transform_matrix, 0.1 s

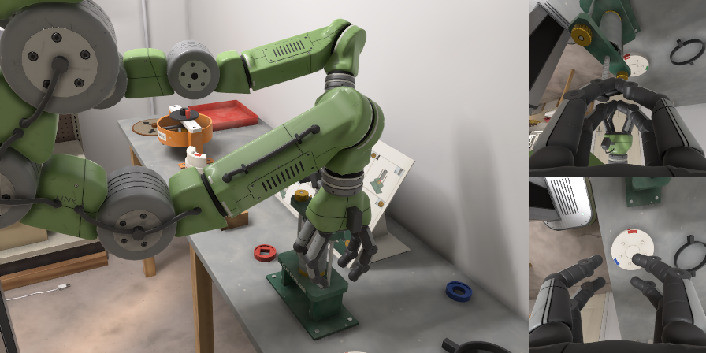R 423 -265 261, 0 0 -100, 99 -12 0, 38, tips 18 -27 146, 18 27 146, -18 27 146, -18 -27 146. L 557 -59 324, -32 -45 -83, 82 -57 -1, 0, tips 18 2 144, 18 -7 146, -18 -5 146, -18 4 146. Base. Camera 23 -776 756, 42 78 -46, 89 -46 2
right matrix: 0.116 0.993 -0.001 0.423 0.993 -0.116 -0.004 -0.265 -0.004 0.000 -1.000 0.261; gripper: 0.038; thumb: 0.018 -0.027 0.146; index: 0.018 0.027 0.146; middle: -0.018 0.027 0.146; ring: -0.018 -0.027 0.146
left matrix: 0.474 0.819 -0.324 0.557 0.685 -0.574 -0.448 -0.059 -0.553 -0.010 -0.833 0.324; gripper: 0.000; thumb: 0.018 0.002 0.144; index: 0.018 -0.007 0.146; middle: -0.018 -0.005 0.146; ring: -0.018 0.004 0.146
base: 0.000 0.000 0.000

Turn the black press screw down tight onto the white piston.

right matrix: 0.116 0.993 -0.001 0.423 0.993 -0.116 -0.002 -0.266 -0.002 -0.001 -1.000 0.260; thumb: 0.018 -0.028 0.146; index: 0.018 0.028 0.146
left matrix: 0.476 0.821 -0.314 0.547 0.686 -0.570 -0.451 -0.096 -0.549 0.000 -0.836 0.324; thumb: 0.018 -0.022 0.130; index: 0.018 0.029 0.121; middle: -0.018 0.033 0.119; ring: -0.018 -0.033 0.119
base: 0.000 0.000 -0.001
